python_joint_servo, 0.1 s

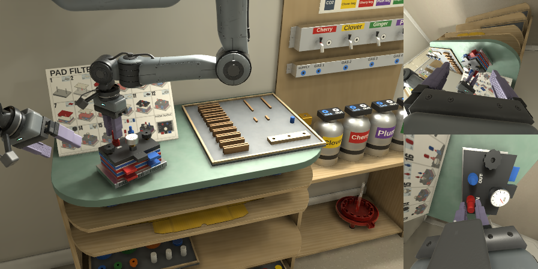R joints -1 10 -81 102 6 -92 118, 101 80 134, 0 0 -100, -68 -73 0, 23. L joints -51 63 -90 117 57 11 30, -139 175 244, 41 -54 -73, 35 84 -43, 94. Torso joints 737. Base. Camera -954 -77 735, 85 -9 -51, -12 -99 -1
right.servo_j([-0.026, 0.180, -1.409, 1.787, 0.101, -1.604, 2.057])
right.gripper.move(0.023)
left.servo_j([-0.885, 1.101, -1.565, 2.048, 0.998, 0.198, 0.524])
left.gripper.move(0.094)
torso.move(0.737)
base.move(0.000, 0.000, 0.000)

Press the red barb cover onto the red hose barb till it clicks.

right.servo_j([-0.025, 0.179, -1.410, 1.787, 0.101, -1.605, 2.058])
right.gripper.move(0.029)
